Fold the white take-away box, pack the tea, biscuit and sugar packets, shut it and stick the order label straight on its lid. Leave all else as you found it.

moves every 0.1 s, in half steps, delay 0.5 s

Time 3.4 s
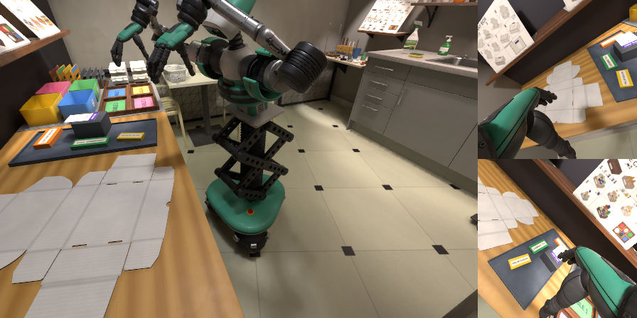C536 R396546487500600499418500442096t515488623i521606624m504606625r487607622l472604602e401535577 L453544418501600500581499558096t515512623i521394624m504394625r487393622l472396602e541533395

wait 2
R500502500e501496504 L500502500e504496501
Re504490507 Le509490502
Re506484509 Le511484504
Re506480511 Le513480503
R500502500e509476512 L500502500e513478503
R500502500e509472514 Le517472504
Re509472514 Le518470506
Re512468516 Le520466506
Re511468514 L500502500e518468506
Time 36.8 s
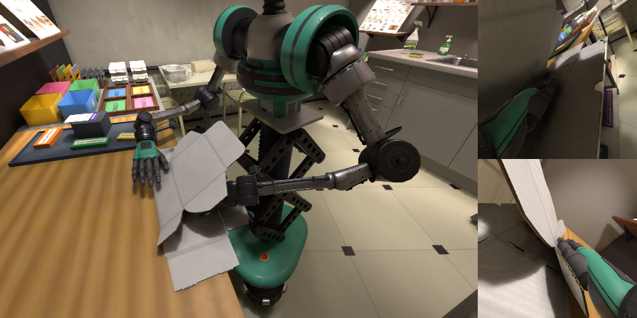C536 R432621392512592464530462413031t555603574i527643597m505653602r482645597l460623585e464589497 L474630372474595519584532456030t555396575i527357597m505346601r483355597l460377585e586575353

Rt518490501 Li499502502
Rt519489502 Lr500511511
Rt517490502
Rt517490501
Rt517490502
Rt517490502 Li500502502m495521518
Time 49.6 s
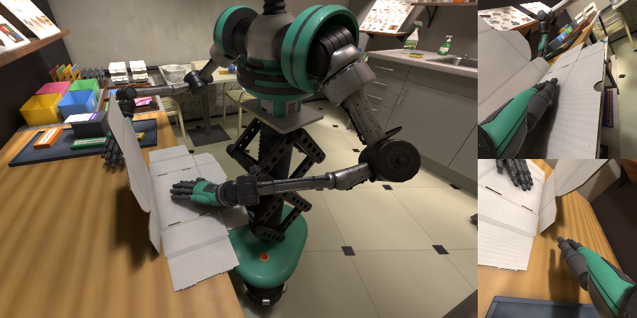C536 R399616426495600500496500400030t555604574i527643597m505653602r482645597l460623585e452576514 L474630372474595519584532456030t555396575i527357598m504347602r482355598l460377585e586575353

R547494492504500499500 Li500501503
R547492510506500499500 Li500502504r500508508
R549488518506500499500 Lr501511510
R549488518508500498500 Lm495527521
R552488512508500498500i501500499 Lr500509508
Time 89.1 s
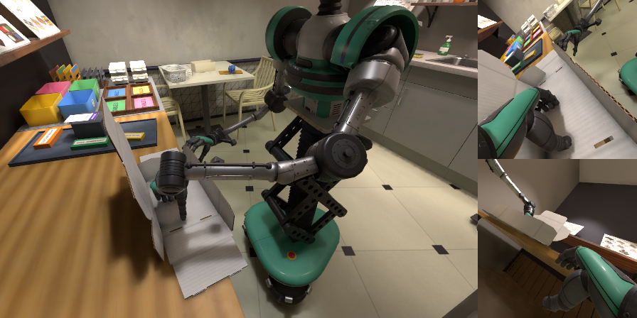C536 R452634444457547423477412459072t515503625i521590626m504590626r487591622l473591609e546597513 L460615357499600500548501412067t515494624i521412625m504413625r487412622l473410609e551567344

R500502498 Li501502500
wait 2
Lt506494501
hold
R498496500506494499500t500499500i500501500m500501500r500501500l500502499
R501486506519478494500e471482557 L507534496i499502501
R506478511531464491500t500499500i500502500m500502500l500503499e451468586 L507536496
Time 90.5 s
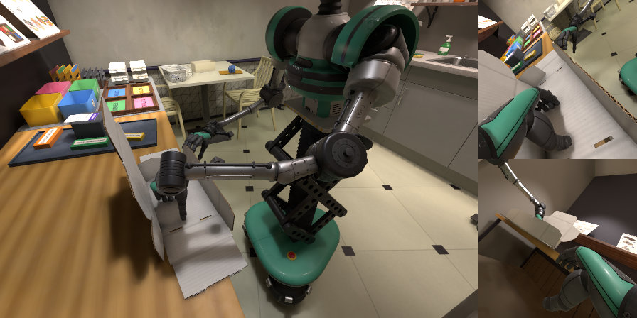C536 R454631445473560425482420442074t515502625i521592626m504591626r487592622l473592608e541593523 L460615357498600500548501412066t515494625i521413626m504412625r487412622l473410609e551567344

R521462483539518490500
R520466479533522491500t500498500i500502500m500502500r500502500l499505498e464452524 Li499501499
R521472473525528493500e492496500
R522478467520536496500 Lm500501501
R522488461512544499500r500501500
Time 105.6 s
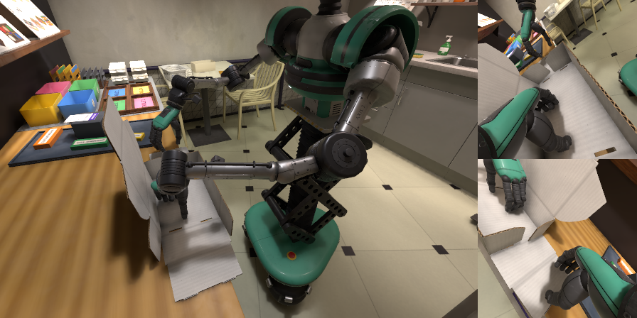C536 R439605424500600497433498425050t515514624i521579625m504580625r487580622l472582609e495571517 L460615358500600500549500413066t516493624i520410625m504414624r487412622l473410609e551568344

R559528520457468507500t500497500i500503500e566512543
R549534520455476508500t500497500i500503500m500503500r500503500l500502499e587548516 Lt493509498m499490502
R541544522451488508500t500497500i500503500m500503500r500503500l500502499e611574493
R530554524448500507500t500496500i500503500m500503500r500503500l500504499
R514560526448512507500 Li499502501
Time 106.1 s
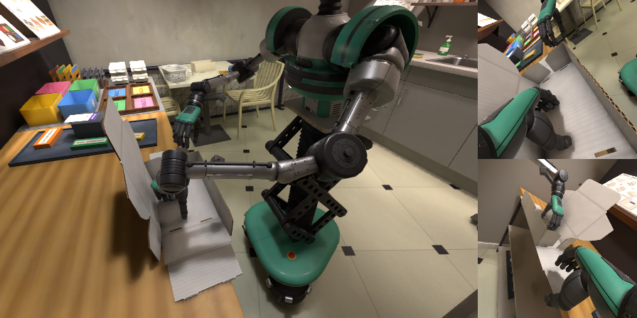C536 R458607431493595470473470409059t515510624i521584625m504584625r487585622l472587609e507568540 L460615358499600500549500413065t516493625i521413625m504414625r487412622l473410609e551568344

R495564524454522506500i500502500m500502500r500502499 Lt498503500
R476568521464532506500 Lt499502500
R459568517477538505500r500501500l500501500 Lt500501500
R448566515485542505500 Lt501500500
R440556509488540502500 Lt501499500
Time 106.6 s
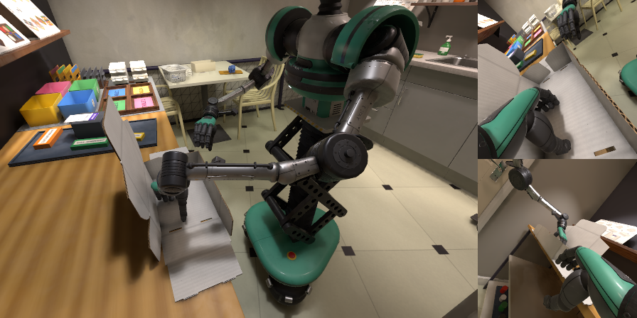C536 R471615436493574433493433426069t515505624i521589625m504589625r487589622l473589609e531580543 L460615358499600501549501413072t511499624i522412625m504412625r487412622l473410609e551568344

R440532496494528501500e491516447 Lt502498501i499502500
R448502488498516500500e480506476 Lt503497501
R468474493502506500500 Li499502499
R487456497503500497500 Lt504496500
R493448497505498497500 Lt504495500m499493501
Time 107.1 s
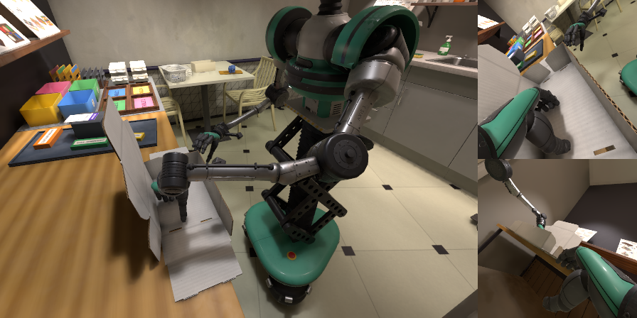C536 R463630443467550420482414453072t515503624i521591625m504591625r487592622l472592608e549594523 L460615357498600501549502413071t511499624i521413626m504412625r487412622l473410609e551568344

R491446494505496497500 Lt504494500i500499500
R488446490507494496500 Lt505494501
R487448486507490496500m500501500e469482545 Lt505493501i501499501m498495502
R484448483507488494500e455478546 Lt506493501m498496502
R483450477507486494500 L502534500t506492501
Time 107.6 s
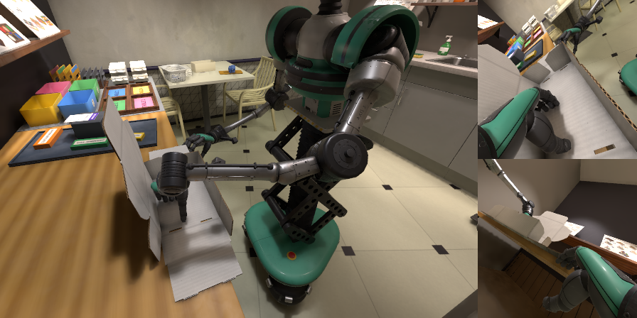C536 R453628442457548424476412458072t515503624i521591625m504591625r487591622l473592608e548595519 L460615357498600501548501413070t512498624i520414625m505411625r487412622l473410609e551568344

R482452473509486496500 Li501499500m498497502
R484456471509484496500 Lt506491501i501498500
R485458466507482496500 Lt506491501m497498502
R486462464507482496500 Lt507490501m497499502
R486462462508480498500 Lt507489501
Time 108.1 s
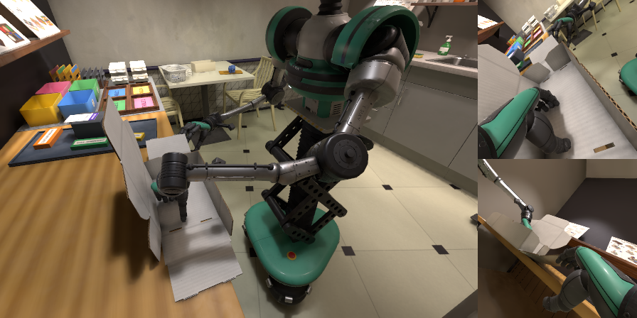C536 R452614440464554424477416451072t515503624i521591625m504590625r487591622l473592608e542591529 L460615357498600501548501412070t513497624i520414626m505410625r487412622l473410609e551568344

R486464462508480498500e434472498 Lm497500502
R487468460506482499500e441476490 Lt508488500
R488472455504482501500i501502500 Lt508488500i500498499
R491478449501482506500 Lt508487500m497501501
R495482446500484508500
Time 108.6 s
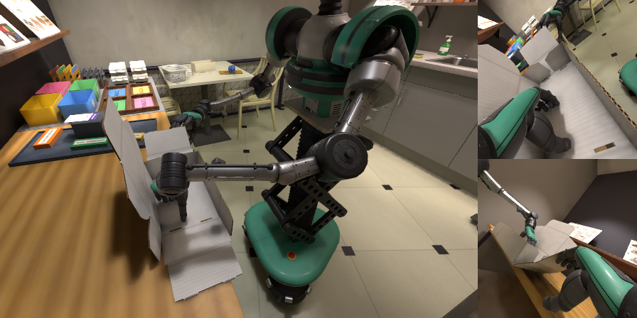C536 R450602432477561424482420442072t515503624i521590625m504591625r487591622l473592608e527584535 L460615357498600501548501412070t513497624i521413626m505410626r487412622l473410609e551568344

R494486444500484508500 Lt506488500i500501500
R494488444500484508500 Lm498502501
R494494442500486510500i500502499
R496500442501486512500
R494502442501488514500i499502500e473496451 Lt506487500m498503502
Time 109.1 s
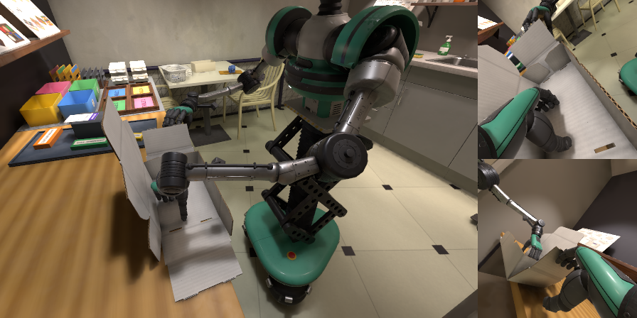C536 R448594421489564424494423436072t515503624i521590626m504591625r487591622l473592608e512580530 L460615357498600500548501412069t515495624i522411625m504411626r487412622l473410609e551568344

R494506442501488516500e473492451 Li499501501
R490512445505486522500
R487516450509484525500i500501500m500499500 Lm498504502
R482520455514486530500 Lt505488500
R481520459519490533500t500501500i500498500r500499500l500501500
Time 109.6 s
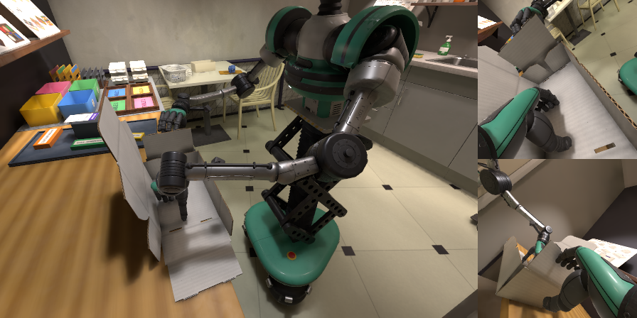C536 R448591407494563422510423437073t515503624i522591625m504591625r487591622l473592608e505580517 L460615357499600500548501412069t515495624i521412625m504411625r487412622l473410609e551568344

R482522465524492534500 Lt504489500
R484518473523496530500i500496500 Lm499504501
R489512486516498517500
Ri501497500l500499500 Lt503489500i500500499
Ri501497500
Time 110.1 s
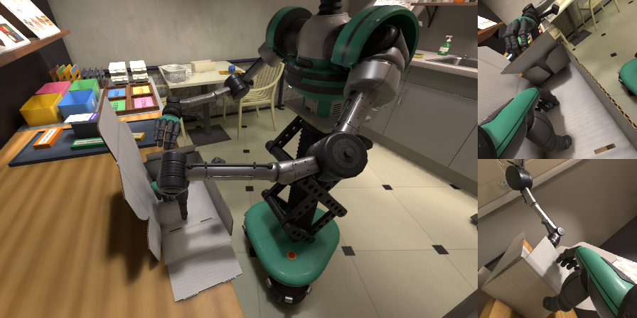C536 R446593395490565425534431436073t515503624i521593625m504590625r487591622l473592608e497577504 L460615357499600501548501412066t516493624i521413626m503411625r487412622l473410609e551568344

Lm499505501
Ri501497501 Lt502490500
Ri501497501
Rt500501500i501496501m500498500r500499500 Lt502490500
R494508493508502509500t500505500i500496500m500499500r500498500l500499501 Lt502490501
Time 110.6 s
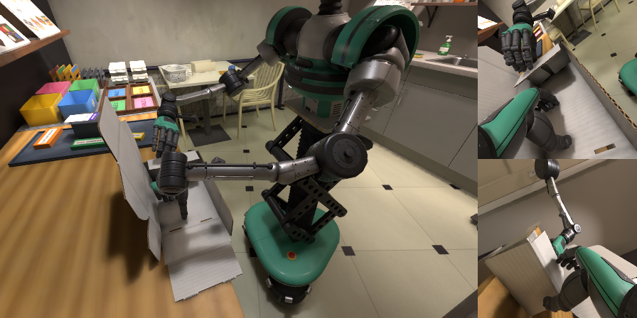C536 R444596390479572434549449429072t515504624i520591625m504590625r487591622l473592608e493572500 L460615357499600501548501412066t516493624i521413626m504411625r487412622l473410609e551568344

R494514489519506521500t500510500i500494500m500498500r500497500l500498501 Lt501490501m499506501
R492516490524508528500t501516500i500491500m500496500
R494518489524508526500t501518499i500488500m500494500r500496500l500496500
R494518491521510522500t500496500i500497500m500497500l500497500e484478510 Lt501490500
R494518491519510521500t500496500m500499500r500499500l500499500e486480509 Lm500506501
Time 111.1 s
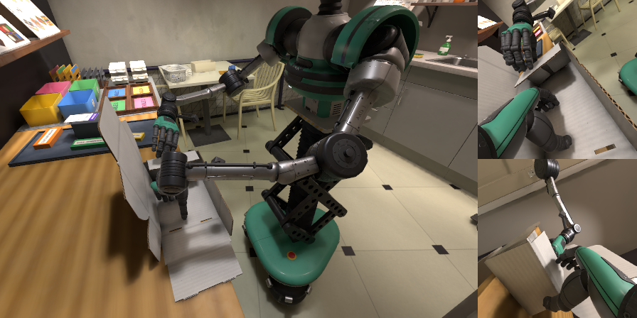C536 R444596390479572434549449429071t515504624i521590626m504590625r487590622l472591608e493572500 L460615357499600500548501412066t516493624i521413625m504412625r487412622l473410609e551568344

R496520493516510519500t500492500i500497500m500498500r500497500l500498500 Lt500490500
R496518493516510517500
R496512493511508512500t500498500i501495500
hold
R495508497 Lt499491499
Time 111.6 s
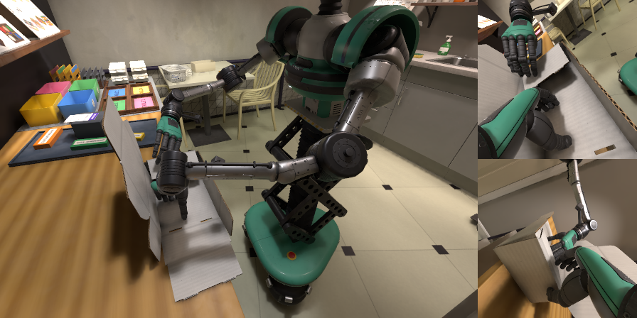C536 R443599389460577450551473419050t515519624i521584626m504584626r487586622l473587609e489568502 L460615357499600500548500412066t516493625i521413625m503412625r487412622l473410609e551567345

hold
hold
R495510497504502501500t500501500m500498500r500498500l500498500
R496514499509506504500t500505500i500497500r500494500l500494500 Lm500506501
R496516499509508506500t500508500i500496500r500494500 Lt498490500
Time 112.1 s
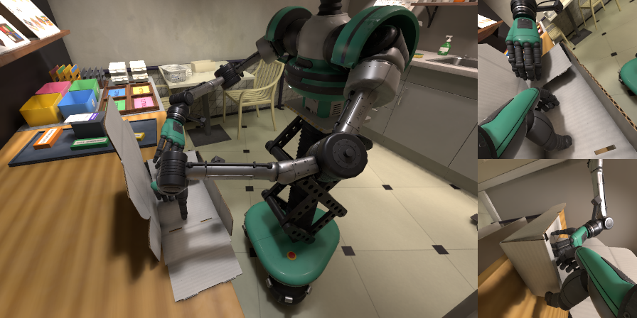C536 R443601388447575460548488413055t515512624i521582625m504582626r487583622l473585609e488566503 L460615357499600500549500413066t516493625i521413625m504412625r487412622l473410609e551568344

R495518497508508507500t500507500i500496500m500498500r500495500l500495500
R495522497508508507500t500506500i500495500m500497500r500496500l500496500 Lt498490501
R495526497508508507500t500505499i500495500m500496499r500496500l500496500
R497536495507506505500t500504499i500495500m500496499r500496500l500497500
R497544495507506503500t500504500i500495500m500496500r500496500l500497500 Lt498490500m500507501
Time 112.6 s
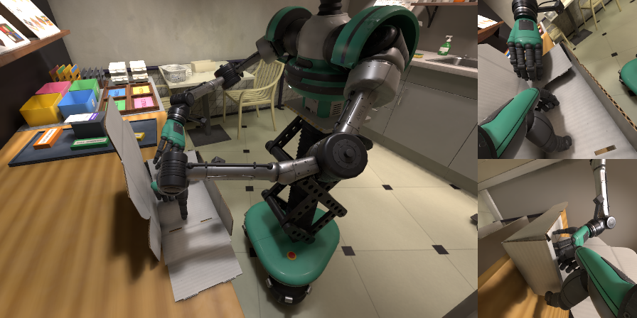C536 R443602388446576463546491412053t515513624i521581625m504581626r487580622l473582609e488566503 L460615358499600500549501413066t516494624i521413625m504412625r487412622l473410609e551568344

R497534495t500504500i500495500m500497500l500497500 Lt497490500
Rt501506499i500495499m500497500r500498500
Rt501508498i501494499m500497499r500498500l500497500
Rt502509498i501493499m500497499r500498500
Rt502510498r500498500 Lt497490500
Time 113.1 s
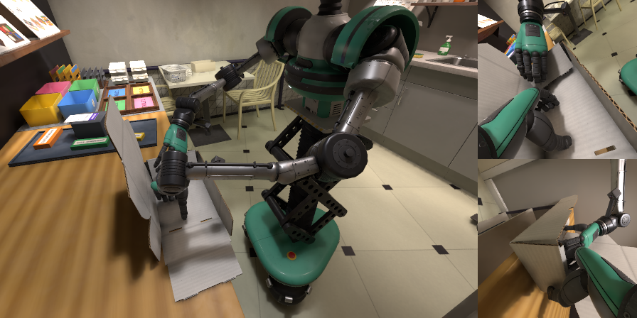C536 R443606389440574471541498409039t515522624i521576625m504577625r487574622l473575609e489567501 L460615358499600500549501413066t516494625i521413625m504412625r487412622l473410609e551568344

Rt502511498i500493499m500498500l500499500
Rt502512498i500493499m500498500
Rt502513497i500492499m500498500r500499500l500499500
R497508497t503515497i500491499m500497500l500498500
R497508497t503516496i500490498m500497500r500498500 Lt496490499
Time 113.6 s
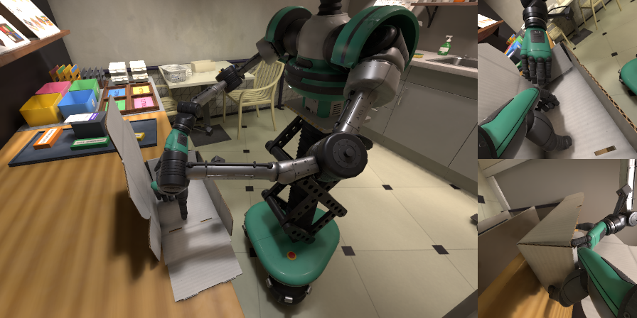C536 R442610389438574474539500408033t515525623i521573625m504572624r487569622l472571609e490568500 L460615358499600500549501413066t516494625i521413625m504412625r487412622l473410609e551568344

R497508497t503517496i500489498m500497500l500498500
Rt503518495i500488497m500497499r500498500l500498500
R497508497t504519495i500488497m500497499r500498500
Rt504520494i499487497m500496499
Rt504520494i499487497l500499500
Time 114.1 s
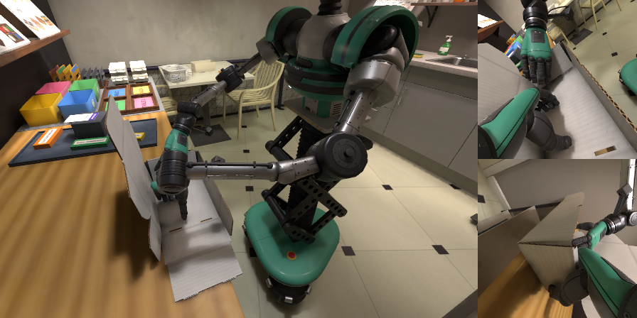C536 R442610389438574474539500408028t514526623i521571625m504568624r487567622l472569609e490568500 L460615358499600500549501413066t516494625i521413625m504412625r487412622l473410609e551568344

R497508497t504521493i499486497m500496499r500499500 Lt496489500
Rt505522493i500485497m500495499l500499500
Rt505523492i500484496r500499500l500499500
R497506495t506524491i500483495m500494498r500498500l500498500 Lm501507502
R497506497t506526491i499483495m500493498r500498500l500498500
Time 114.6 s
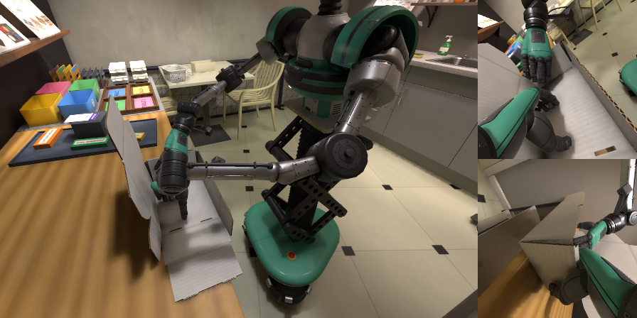C536 R442610390438574474539500408024t514529623i521569625m504566624r487564622l472567609e490568501 L460615358499600500549501413066t516494624i521413625m504413625r487412622l473410609e551568344

R497506497t506527490i499482494
R496506499 Lt495489500
R496504499t507527489i500481494m501493497
R494502501t507527489m501492497 Lm500506501
R494502501t507529487i499479493m501490496r501495498l500498500
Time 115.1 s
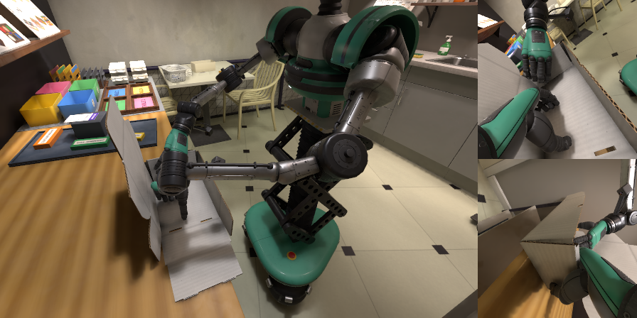C536 R442610390438574474539500408021t514531623i521568626m504565624r487563622l472565609e490568501 L460615358499600500549501413066t515494624i521413625m504412625r487412622l473410609e551568344

R493502504t507529487i499478492r501494498 Lt495490500
R493500506t507530487i499477492m500489496
R491500508 Lt495491500
R491500508t507529486i498476491m500487495l500499500 Lm500507500
R490498510
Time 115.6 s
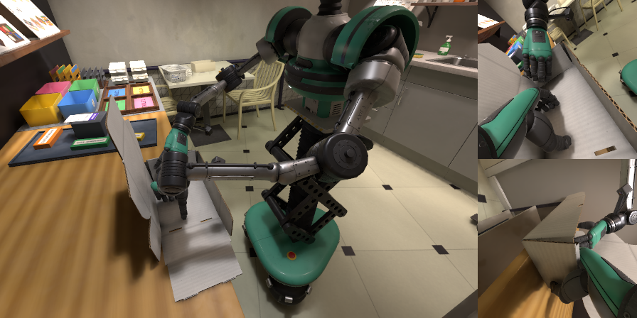C536 R442610391438574474539500408017t514534623i521567625m504565625r487562622l472563609e489568502 L460615357498600501549501413065t515493624i521413625m504412626r487412622l473410609e551568344

R490498510 Lt495492500m499508500
R488498511
Lt496494500
R489502504505502503500t507527487i500475491r500493497
R490504502511502506500 Lt496495500m500509500
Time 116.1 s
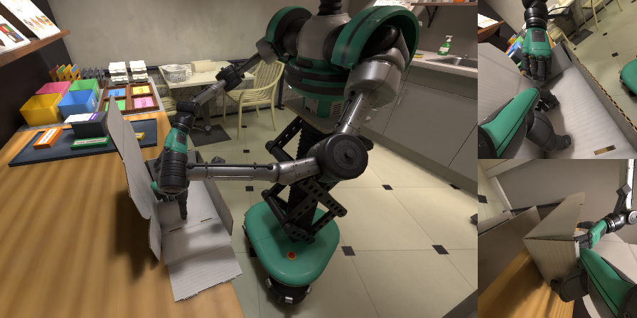C536 R441610391439574474539500408015t515536622i521567626m504565625r488562622l472561609e489568503 L460615357499600501549501413065t515492625i521413625m504412626r487412622l473410609e551568344

R492508502514502507500 Lt496496500
R492512502513502505500r500495498
R491512504511502504500 Lt497497500m500508501
hold
Lt497497500
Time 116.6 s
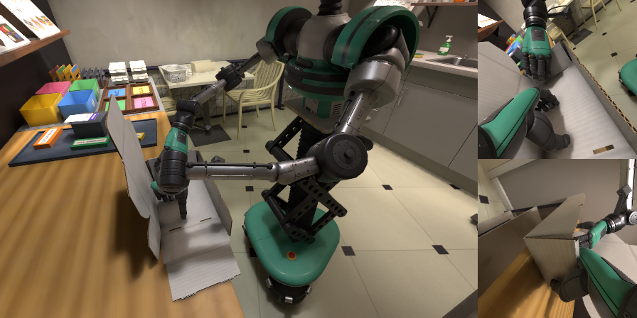C536 R441610392438575475540502408014t515537622i520567626m504565625r488562622l472561609e489568503 L460615358499600500549500413063t514491625i521413625m504412625r487412622l473410609e551568344

Lt497497500
R491512506502502500500
R490510508497502497500r501498500 Lt497498500
R490506510491504494500
R488504513486504493500 Lt498498500m501506501
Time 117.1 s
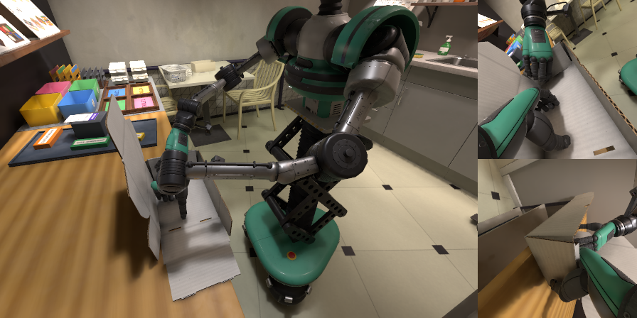C536 R442610392435574481539512409014t515536623i519567625m504564625r487559621l472561609e488567500 L460615358499600500549500413064t514492625i521413625m504413625r487412622l473410609e551568345

R488502513486504493500t507527488m501487494r500495498 Lt498499500
R488500513484504493500
R488498513484504493500
R488496513482502494500 Lt497500500
R486494513482502494500 Lt497501500m499507500
R486496511487502497500
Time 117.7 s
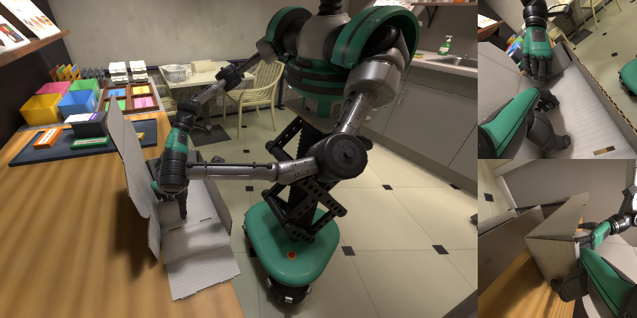C536 R442610392437574476539504408013t515537622i519567625m504564625r488561622l472561609e489568503 L460615358499600500549501413064t515492624i521413625m504413625r487412622l473410609e551568344

Rm500486493l501498500 Lt497502500
R488496509494500501500 Lt497503501
Lm499506501
Lt497504501
Lt497505500
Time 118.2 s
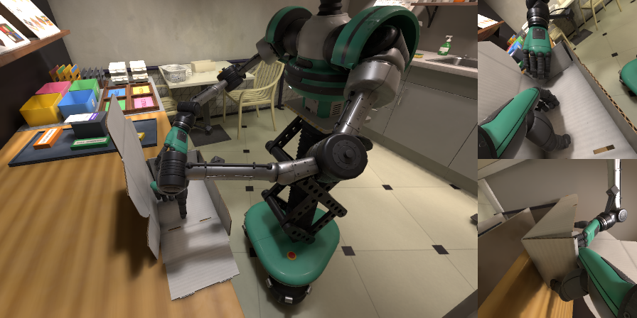C536 R442610393442575468537490408013t515537623i520565625m504564625r487563622l472561609e491569507 L460615358499600500549501413063t515491624i521413625m505413625r487412622l473410609e551568345

Rt507527487l499498499 Lt498506499
Lm499504500
Lt498507499
Lt498507500
Lm499503501
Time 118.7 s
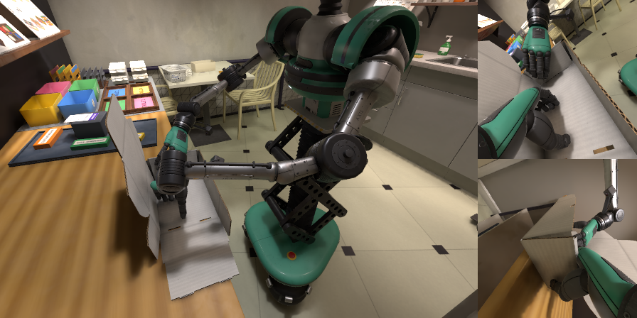C536 R442610393442575467537488408013t515536623i520565625m504564625r487563622l473561610e491569507 L460615358499600500549500413062t515490625i521413625m504414625r487412622l473410609e551568345

R489498506505502503500 Lt498508500
R490500502514502507500 Li500499501m499502501
R492502500519502510500 Lt498509500
R493504497521502510500 Lt498509500m499501501
R493506497522502510500 L506528491t498512500i500496500m499498501r500498500l500498499
R493506497522502510500 L506522491i500497500m499499501r500499500l500499500
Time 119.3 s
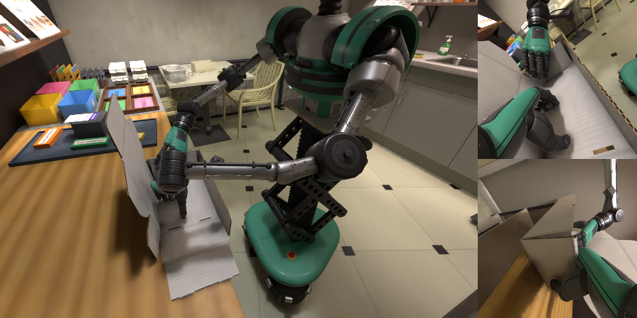C536 R442610393442575467537489408013t515537623i520565625m504564625r487563622l472561609e491569507 L460615358499600500549500413063t515491624i521413625m504414625r487412622l473410609e551568345

R493506497516502507500 L504512491t499517499i501492500m499493501r500495500l500496498
L505502493t500510498r500497500l500496499
Rt504528487i501480493m501491496r500499500l501500500 L502486498t502501500i501492499m500492501r500494500l500495498
L500470500498496498500i500496499m500490500r500495500l500496498
Rt503529486r500500501 L505442503495476497500m501494500l500496499
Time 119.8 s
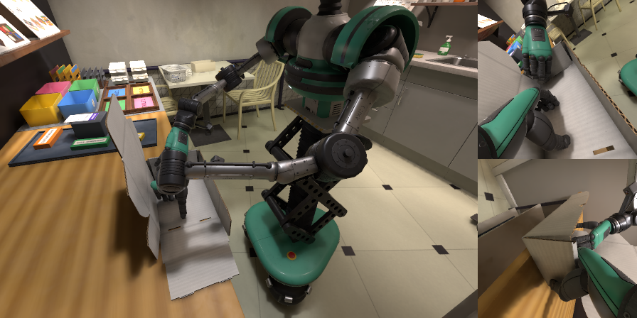C536 R442610393436574481537509408012t517536623i519564625m504562623r487559621l472559609e489568502 L460615358499600500549500413065t514493625i521412626m503414625r487411622l473410609e551568345

R497508503t502529486i500481493r501498500 L515424505495456495500t501500500i499499500m501498499r500497500l500497499
L522420510492442493500
L527430513494436491500t500501500r500498500l500499499
L536452517493436487500
L543474521495436485500i500499500m500499500r500499500
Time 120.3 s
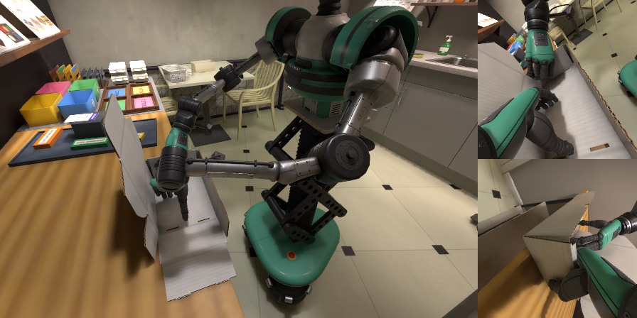C536 R441610392434574485537513408011t518535623i520563625m505560623r487557620l473559609e488567500 L461611357500600500551500414087t515505624i522403625m503402626r487404622l473404606e552567343

L546490523495436485500
L546502523495440487500e525498491
Rt501529487m500492497r500499500 L536524517498454488500
L521546512498470492500i500501500m500501500
L507566505499484496500
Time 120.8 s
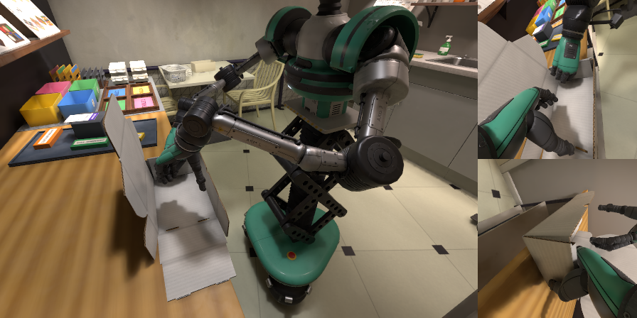C536 R441610392434574485536513408011t518535623i521563625m505560623r488556621l473559609e489567500 L469594360510599495587489453089t515505624i521402625m504401625r487401622l473404606e563565336

L500576502t500499500r500501500l499497499
L498570498
L496556499i500501500l499498499
Rt500529486r500500499 L496542501t500499500m500501500
L496532501
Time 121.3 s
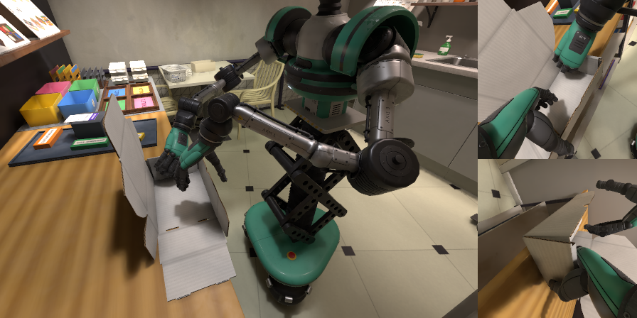C536 R441610392434574485536513408011t518535623i521563625m505560623r488556621l473559609e489567500 L479599365520598498598480493089t515505624i521401625m504401625r487401622l473404607e569566335

L500524500
Rr500497499 L504524499
hold
L502522500500500492500t500498501m500497501
Li501498501
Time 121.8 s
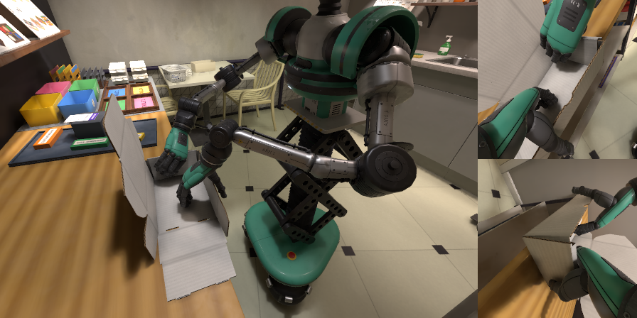C536 R441610392434574485536513408011t517535623i521563625m505560623r488557621l473559609e489567500 L478613365520598499598480494086t515505624i521403625m504404625r487402622l472402606e572570337

Lt500497501
Lm501496501
R496508501500502498500
R498506500498502498500t499526488i499483494m500493497 Li501497499m501496501
R498506500497500497500t498520492i500486496m500495498r500499500 Lt500497500m500495501
R498506498497500497500t498515495i500490497m500496499 Lt500499500m500498501r500502500l500498499
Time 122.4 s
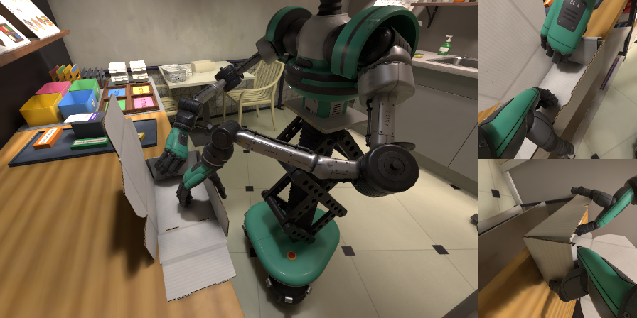C536 R441610392434573485536513408011t517535623i521563625m505560623r488556620l473559609e489567500 L478613365517599499598483494086t515506624i520404625m504404625r487402622l472402605e573571337

R498506498495502497500t500506498i500496499m500499499r500499500 Lt500497501i500499500m500501501r500505500l500502501
R498506498t501501500i500500499m500500499r500500499 L500524500t500489502i500503501m500503500r500506500l500505503
R498504498495500497500t501500500i500501500m500501500r500501500l500501500 L498524500t500478502i500508501m500506500
R498504498495500497500t500500499i500501500m500501500r500502500l500502500 L496524499t501467500i500514501m500509500
Rt500500499i500501500m500502500r500502500l500503500 L498526500t502467497i500517501m500508500
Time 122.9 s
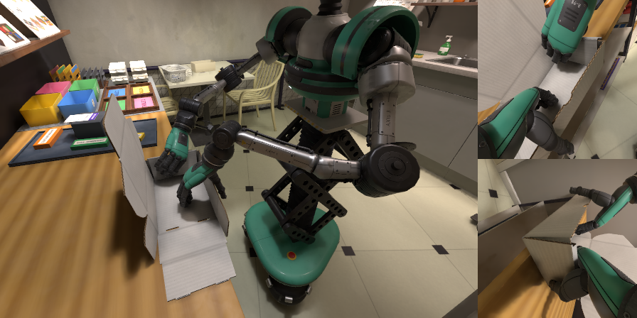C536 R441610392434574484535511407011t516535623i521563625m504560623r488556620l473559609e489568500 L478613365517599499598483494085t515504624i521404626m504404625r487402622l472402605e573571337

Rt500499499i500502500m500503500r500503500l500504500 L502526500t502476495i500516500m500509499r500501500l500499500
L500526498t502476492i501526497m500516498r500506500l500504501
Rr500501500 L498526498t500487495i501522498m500511499r500512500l500510501
Rt501501500m501500500 Lt499494497i501515498m500504500r500515500l500513501
Rm500498500 Lt500499499i500501500m500498501
